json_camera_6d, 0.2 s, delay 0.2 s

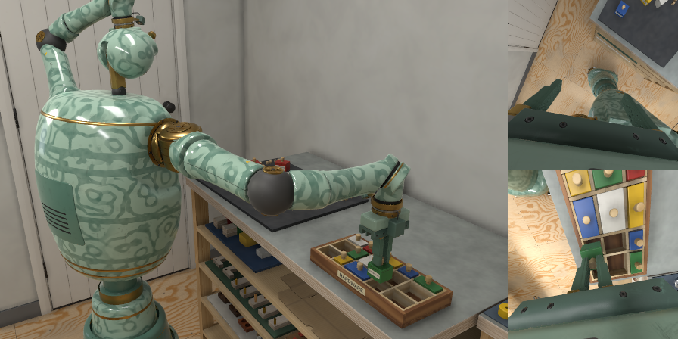R 296 208 1070, 1 94 33, 86 -18 48, 13. L -402 -339 1502, 7 91 41, 78 21 -60, 110. Base. Camera 680, -1 -94 -34
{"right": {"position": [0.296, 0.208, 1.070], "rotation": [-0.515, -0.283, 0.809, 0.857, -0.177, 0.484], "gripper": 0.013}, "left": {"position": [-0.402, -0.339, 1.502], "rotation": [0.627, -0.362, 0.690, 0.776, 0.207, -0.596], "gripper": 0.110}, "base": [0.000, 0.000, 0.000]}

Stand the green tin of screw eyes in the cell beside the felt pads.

{"right": {"position": [0.295, 0.213, 1.072], "rotation": [-0.516, -0.281, 0.809, 0.857, -0.180, 0.484], "gripper": 0.000}, "left": {"position": [-0.402, -0.339, 1.502], "rotation": [0.627, -0.362, 0.690, 0.776, 0.207, -0.596], "gripper": 0.110}, "base": [0.000, 0.000, 0.000]}
